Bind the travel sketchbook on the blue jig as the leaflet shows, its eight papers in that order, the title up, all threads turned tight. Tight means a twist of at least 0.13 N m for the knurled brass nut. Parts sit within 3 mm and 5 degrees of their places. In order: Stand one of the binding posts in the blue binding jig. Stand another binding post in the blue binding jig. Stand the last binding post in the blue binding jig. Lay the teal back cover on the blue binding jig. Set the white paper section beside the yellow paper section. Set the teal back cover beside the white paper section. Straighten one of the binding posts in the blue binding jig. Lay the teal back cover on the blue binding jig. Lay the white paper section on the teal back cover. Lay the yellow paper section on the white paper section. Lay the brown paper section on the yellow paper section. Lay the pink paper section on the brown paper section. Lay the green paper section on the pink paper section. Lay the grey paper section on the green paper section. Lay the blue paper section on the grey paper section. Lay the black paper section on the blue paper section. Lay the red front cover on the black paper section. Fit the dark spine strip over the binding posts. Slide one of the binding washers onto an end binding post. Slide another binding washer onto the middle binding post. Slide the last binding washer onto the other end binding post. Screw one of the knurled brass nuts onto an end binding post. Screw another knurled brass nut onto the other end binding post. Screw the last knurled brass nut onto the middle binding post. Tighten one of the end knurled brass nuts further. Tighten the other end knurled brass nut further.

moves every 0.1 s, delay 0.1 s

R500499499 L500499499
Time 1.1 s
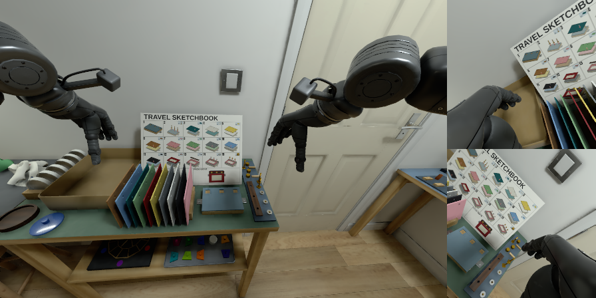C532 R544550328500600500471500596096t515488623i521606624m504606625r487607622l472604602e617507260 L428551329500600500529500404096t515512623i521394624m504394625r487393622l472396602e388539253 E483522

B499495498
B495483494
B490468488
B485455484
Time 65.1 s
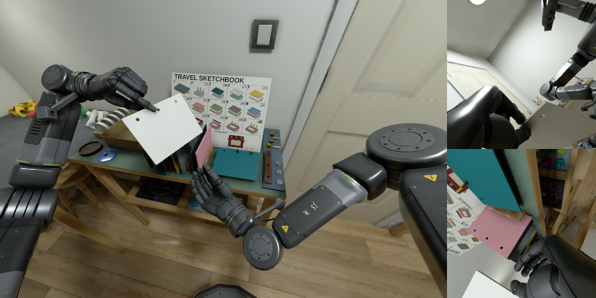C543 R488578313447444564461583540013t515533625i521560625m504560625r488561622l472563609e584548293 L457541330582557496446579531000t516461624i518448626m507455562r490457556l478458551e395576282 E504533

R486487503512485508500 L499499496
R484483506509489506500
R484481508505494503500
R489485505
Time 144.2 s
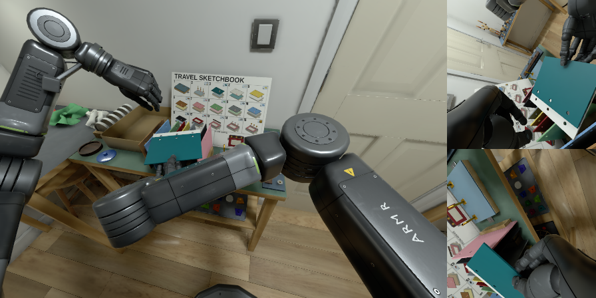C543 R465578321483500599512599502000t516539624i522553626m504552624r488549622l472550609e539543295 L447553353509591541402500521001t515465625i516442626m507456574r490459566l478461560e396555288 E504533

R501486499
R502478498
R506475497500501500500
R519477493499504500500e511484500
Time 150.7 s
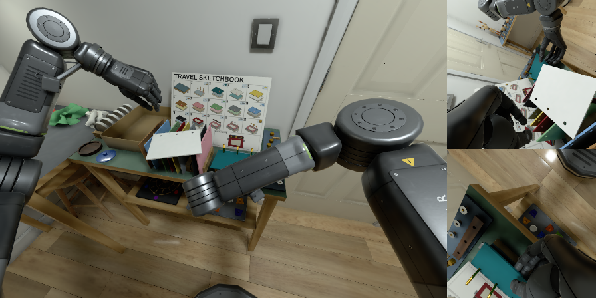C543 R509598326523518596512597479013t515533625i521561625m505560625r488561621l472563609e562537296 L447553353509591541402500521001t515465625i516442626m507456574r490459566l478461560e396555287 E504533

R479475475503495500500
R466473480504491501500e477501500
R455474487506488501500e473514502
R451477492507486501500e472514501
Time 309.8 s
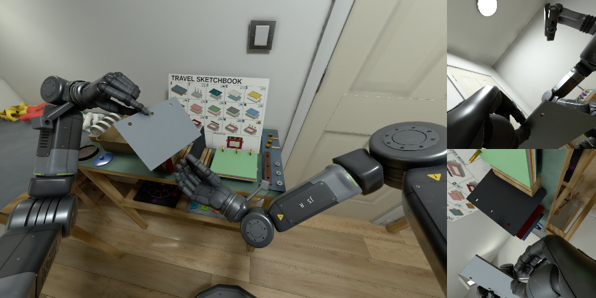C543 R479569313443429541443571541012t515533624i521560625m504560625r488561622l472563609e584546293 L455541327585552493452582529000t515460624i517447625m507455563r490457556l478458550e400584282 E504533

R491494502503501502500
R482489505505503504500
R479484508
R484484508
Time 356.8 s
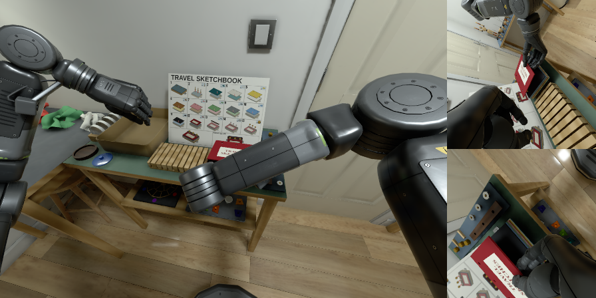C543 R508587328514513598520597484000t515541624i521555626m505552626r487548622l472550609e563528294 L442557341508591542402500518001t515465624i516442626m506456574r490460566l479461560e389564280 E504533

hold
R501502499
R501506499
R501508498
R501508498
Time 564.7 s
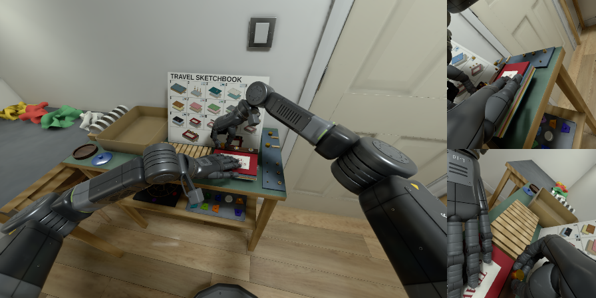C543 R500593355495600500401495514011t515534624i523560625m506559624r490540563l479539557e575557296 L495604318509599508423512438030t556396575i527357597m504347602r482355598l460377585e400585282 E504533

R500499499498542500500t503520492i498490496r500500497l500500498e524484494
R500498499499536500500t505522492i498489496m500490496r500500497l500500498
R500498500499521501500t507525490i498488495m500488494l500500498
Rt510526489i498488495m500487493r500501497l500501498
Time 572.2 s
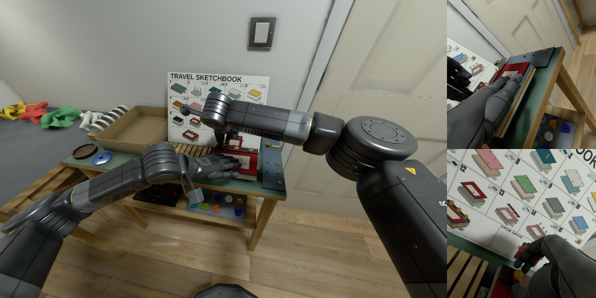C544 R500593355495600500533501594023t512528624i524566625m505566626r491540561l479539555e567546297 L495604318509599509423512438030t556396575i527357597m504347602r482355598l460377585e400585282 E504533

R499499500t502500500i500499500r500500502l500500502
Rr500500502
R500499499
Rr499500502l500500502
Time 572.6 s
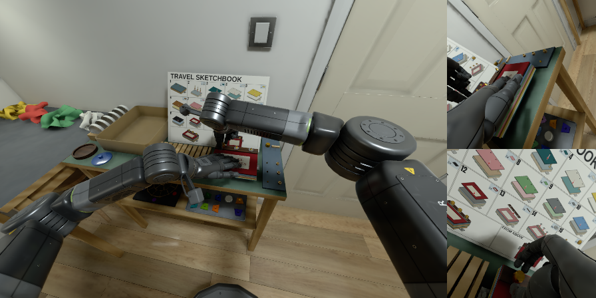C544 R500593355495600500533502595023t514528624i524566625m506565625r491540564l478539557e566546297 L495604318509599508422512438030t556396575i527357597m504347602r482355598l460377585e400585282 E504533

Rr499500502
R501499499500497500500t501499500i500501500l500500502 Lm500521518
R501499499501480500500t501504500i500499500m500499500l501500500e517499498
R501499499502461500500t501501500m500500501l501500501
R502499499502449500500t501504500m500499500l501500500
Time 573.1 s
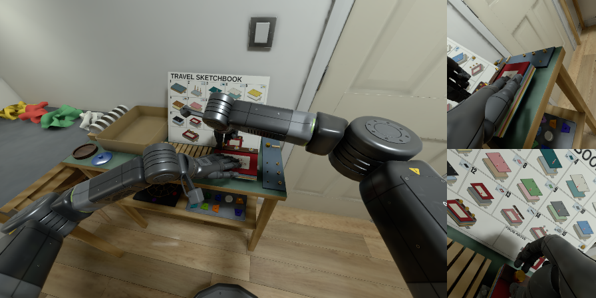C544 R500593355495600500518501598021t515529624i524566625m506565625r490540566l479539559e568546297 L495604318509599508422512438030t556396575i527357597m505347602r482355598l460377585e400585282 E504533

R502500498503448500500t500499500m501500500e536510492
R502499499503459501500
R501499500502472501500m500501500
R501499500501481501500
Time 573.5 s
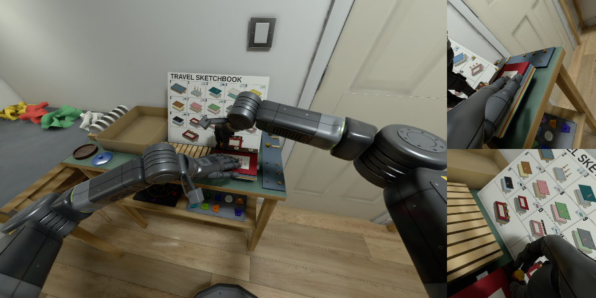C543 R500593355495600500460498592021t515529624i524565625m507565625r490540566l479539559e581549294 L495604318509599508423512438030t556396575i527357597m504347602r482355598l460377585e400585282 E504533

R501499500501483500500
R501499499501483500500
R500499499501483500500
R501500499501479500500
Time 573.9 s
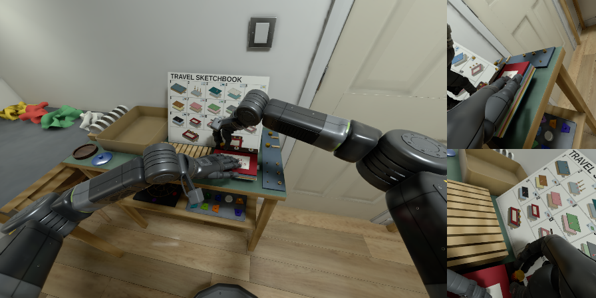C543 R500593355495600500440497580022t515529624i524565625m506566625r490540566l479539559e584551294 L495604318509599508423512438030t556396575i527357597m504347602r482355598l460377585e400585282 E504533

R502500500501469500500
R502500500502459500500
R501500500502452500500
R500500499503453500500 Lm500522519
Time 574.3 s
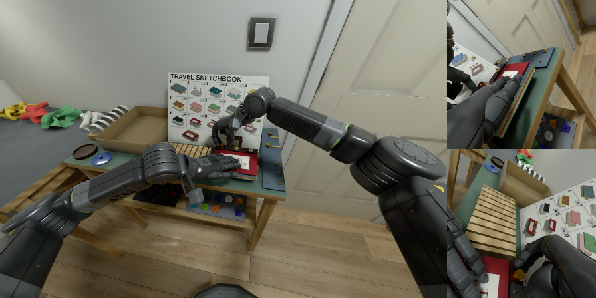C543 R500593355495600500412496548022t515529624i524565625m506566625r490540566l479539559e583555294 L495604318509599508423512438030t556396575i527357597m504347602r482355598l460377585e400585282 E504533

R500499499502466501500
R500499499501483501500
hold
hold
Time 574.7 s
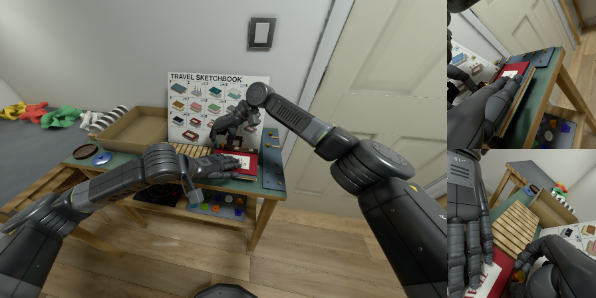C544 R500593354495600500401495512022t515529624i524565625m506566625r490540566l479539559e575558296 L495604318509599508423512438030t556396575i527357597m505346602r482355598l460377585e400585282 E504533

hold
hold
R502500500
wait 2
R501499500
hold
Rt499499501
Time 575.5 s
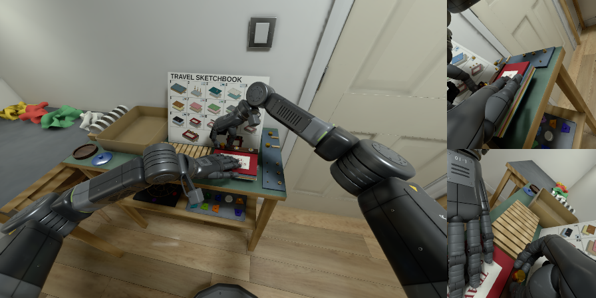C543 R501593355495600500401495512021t515529624i524565625m506566625r490540566l479539559e575558296 L495604318509599508423512438030t556396575i527357597m504346602r482355598l460377585e400585282 E504533

hold
R500500500t500499500
Rt500502500i500499500m500498500
Rt500506500i500496500m500495500
R500500500t500505500
Rt500506500i500496500m500495500
Rt500505500i500496501m500500499
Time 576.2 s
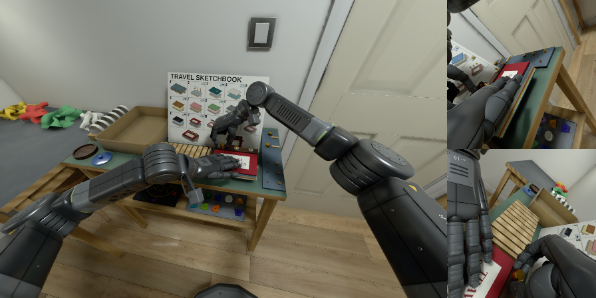C543 R500593355495600500401495512015t515532625i524562625m506562626r490540566l479539559e575558296 L495604318509599508423512438030t556396575i527357597m504346602r482355598l460377585e400585282 E504533

Rt500501499i500496500
Rt500506498i499498499m500496499
Rt501517494i498494497m500490497r500500498l500500498
Rt502523492i498491496m499489496r500500497
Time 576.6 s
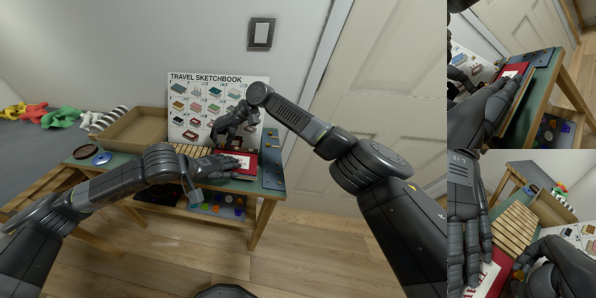C543 R500593355495600500401495512013t515533625i524560626m506562625r490540566l479539559e574558296 L495604318509599508423512438030t556396575i527357597m504346602r482355598l460377585e400585282 E504533

Rt502524491i498490496m499489495l501500497
R500500500500502500500t502525490i498490496m499489495r500500497
R500500500500517500500t503527489i498488496m500488495r500500497l501501498e514496498
R500500500499534500500t503529487i498487495m500486494l500500498
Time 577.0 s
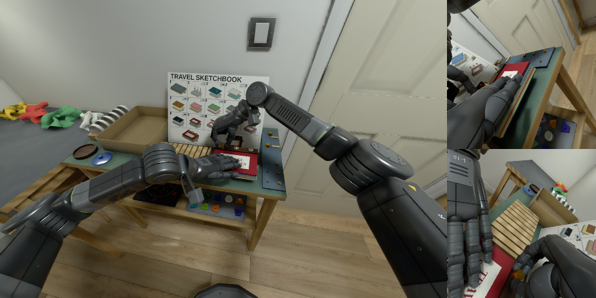C543 R500593355495600500401495513010t515535624i523559625m505560625r490540563l479539556e574558296 L495604318509599508423512438030t556396575i527357597m504347602r482355598l460377585e400585282 E504533

R500500500498546500500t504529487r500500497l500500498
R499500500498549501500m499486493l500500498
R499500501498550500500t509528488m499485493r500501497l500501498e507488498
R499499501498550500500
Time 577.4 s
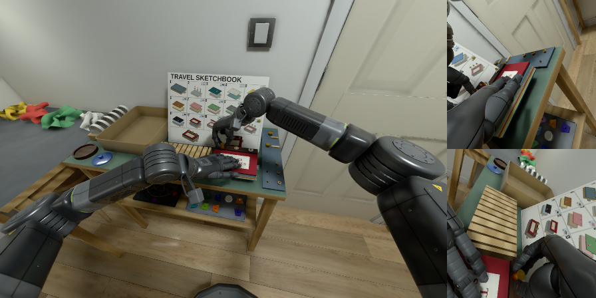C543 R500593355496600500419497559009t510535624i524557624m506561626r490540560l479540554e583554294 L495604318509599508423512438030t556396575i527357597m504347602r482355598l460377585e400585282 E504533

R500499502499542501500t512528488i497491496m500484492r500501498l500501498 Lm501523519
R501499502500524501500t515528488r500501498
Rt518528488i498494497m499483491l500501499
Rt520528488m498482491r500501499
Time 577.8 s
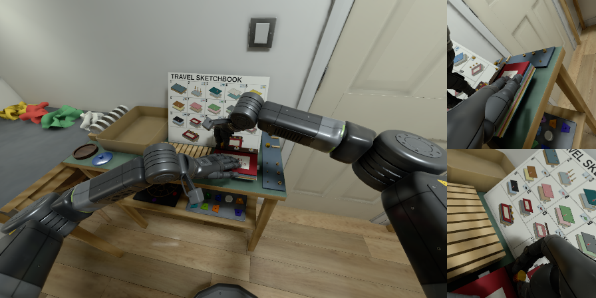C543 R500593355495600500459497591007t505536623i524554623m507562626r490541557l478541552e582551295 L495604319509599508423512438030t556396575i527357597m504346602r482355598l460377585e400585282 E504533

hold
Rt520529487r500502499
R500499501500502500500t520527488i497491496m498485492
R499499500499508500500t520525489m499486493
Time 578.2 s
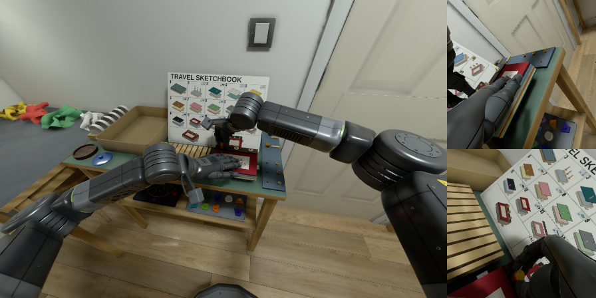C543 R500593355495600500460498592007t507536623i525557624m507560625r490542556l478541551e582551294 L495604319509599509423512438030t556396575i527357597m504347602r482355598l460377585e400585282 E504533

R499499500499514500500t519524490i497490496m499489494 Lm500522518
R496498499499512500500t516522491m500494497
R496498499t516521492
R496498499500502500500 Lm501521518
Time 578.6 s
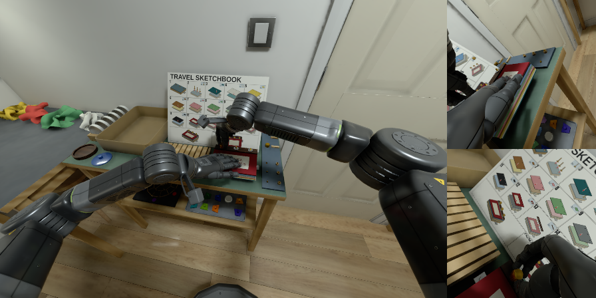C543 R500593355495600500472499596007t510536623i525560625m506556623r490543556l478541551e580551295 L495604318509599509423512438030t556396575i527357597m504347603r482355598l460377585e399585282 E504533

Rt515520492m500495498
hold
Lm501521518
hold
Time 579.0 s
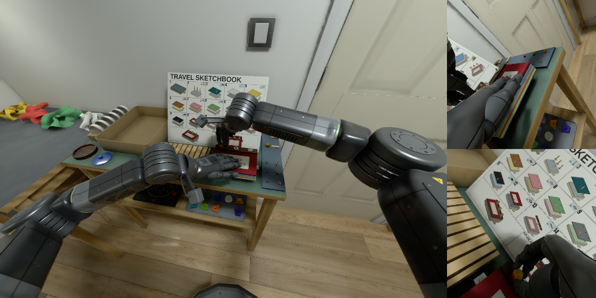C543 R500593355495600500474499597007t511536624i525560625m506556623r490543556l478541551e579550295 L494604318509599509423512438030t556396575i527357597m504347602r482355598l460377585e399585282 E504533

R500499500500500500500 Lm501521518
hold
hold
hold
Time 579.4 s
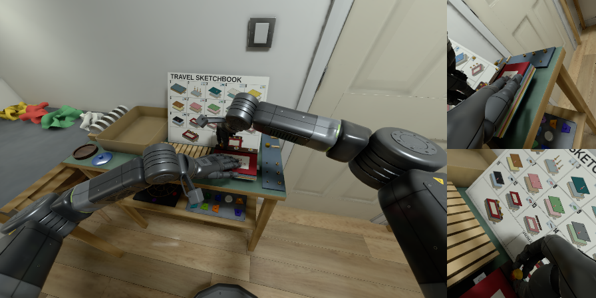C543 R501593355495600500474499597007t511536624i525560625m506555623r490543556l478541551e580550295 L495604318509599509423512438030t556396575i527357597m504347602r482355598l460377585e399586282 E504533

R500499500
hold
Ri496487495m500496498
Lm500521518
hold
R500499499t513520492m500498499
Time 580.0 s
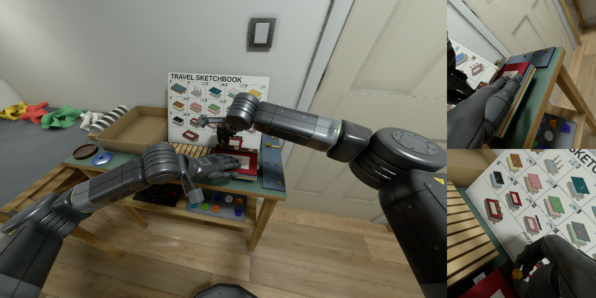C543 R501593356495600500474499597007t512536624i523561625m506554623r490543556l478541551e580550295 L495604318509599509423512438030t556396575i527357597m505347602r482355598l460377585e400585282 E504533

R499499499m500501500
Rt512519493i498487496m500499500
hold
R497499499t507511497i499492498m500499500 Lm501521517
R495499499t501502500i500498500m500501500
R494499498t500499500i500500499m500502500
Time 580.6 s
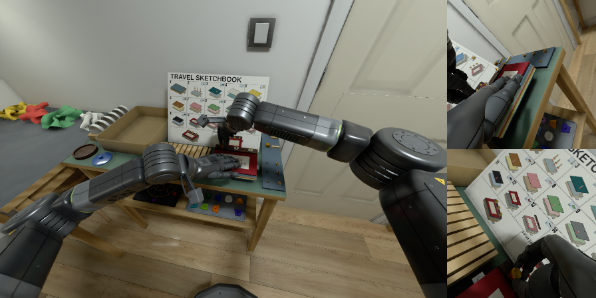C543 R501593356495600500475499597007t514535624i523562626m506552622r490543556l478541551e580550295 L495604318509599509423512438030t556396575i527357597m504347602r482355598l460377585e400585282 E504533

R494499498t501499499i500502499m500503500
R496499498500492500500t502502499i500500499m500501500 Lm501521518
R496499498501475500500t502501500i499500500m500501501e510502497
R497499498501459501500t503497500i500504500m500507501e514504496
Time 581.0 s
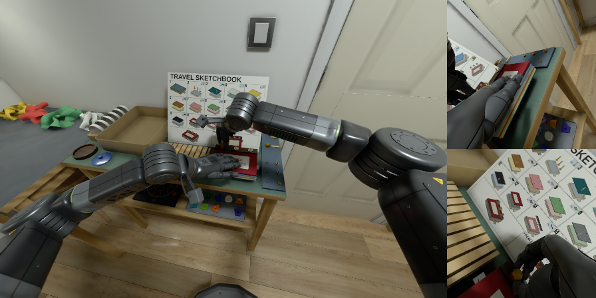C543 R501593355496600500470499595009t512533624i523563625m505552621r490543556l478541551e580550295 L495604318509599509423512438030t556396575i527357597m504347602r482355598l460377585e399585282 E504533

R498499498502451501500t502496500i500505500m500508501
R498499498502450501500t502496500m501509501
R498499499503449500500t501496500i500501500
R499499500503449500500t500498500i500497500m501503501 Lm500522519
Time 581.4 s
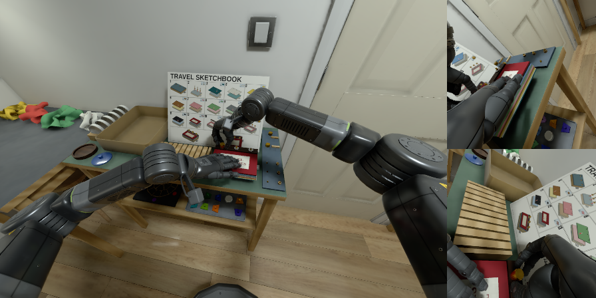C544 R500593355496600499421497561019t515530624i523568625m506561622r490543556l478541551e584553294 L495604318509599508423512438030t556396575i527357597m505347601r482355598l460377585e400585282 E504533

R501499500502452501500m500500501
R501499500502468501500t499500500m500498500 Lm500522519
R500499499501485501500m500500501r500498504l500499501
hold
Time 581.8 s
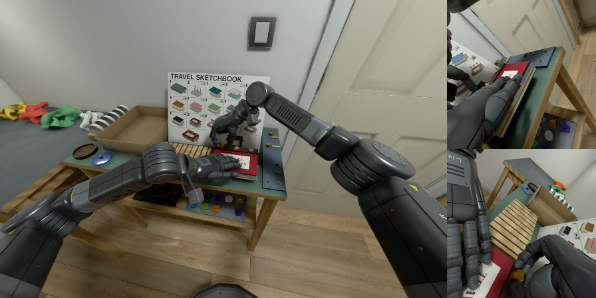C544 R500593355495600500401495513019t515529624i523565625m506561623r490543556l478541551e575558296 L495604318509599508423512438030t556396575i527357597m505346601r482355598l460377585e400585282 E504533

Rr500499504l500500501
R501500500m500502501r500499504l500500502 Lm500522519
Rt501500501m500502501r500499505l501499505
R502500500i501501501m500502501l501499504
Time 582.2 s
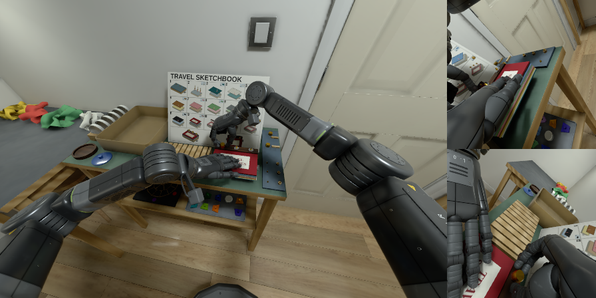C544 R500593355495600500401495512020t514529624i523565625m506563624r490541561l478541553e574558296 L495604318509599508423512438030t556396575i527357597m504347602r482355598l460377585e400585282 E504533

Rt501501501i501499501m500499501r500499504l501499505 Lm500522519
Rt500505500i501496500m500496500
Ri500494500
Rt500505500i500494500m500495500l500500501
